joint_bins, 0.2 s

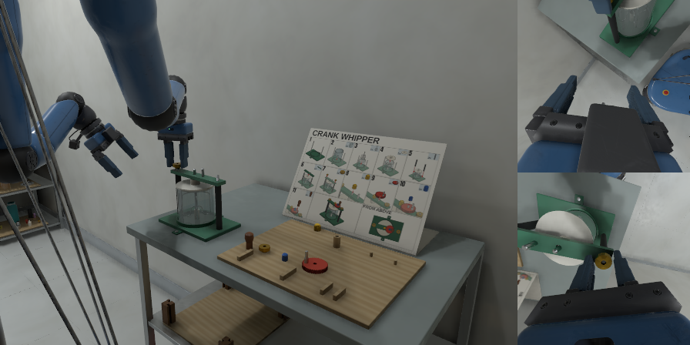R joints -45 40 61 0 -101 22, 490 195 177, 0 0 -100, -39 92 0, 36. L joints 42 -12 124 34 -99 -99, 393 328 173, 50 -30 -81, -83 -44 -35, 94. Torso joints 785. Base. Camera -197 -710 453, 74 62 -27, 65 -76 0

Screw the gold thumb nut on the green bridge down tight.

128 128 128 128 128 128 0 128 128 128 128 128 128 255 128 128 128 128
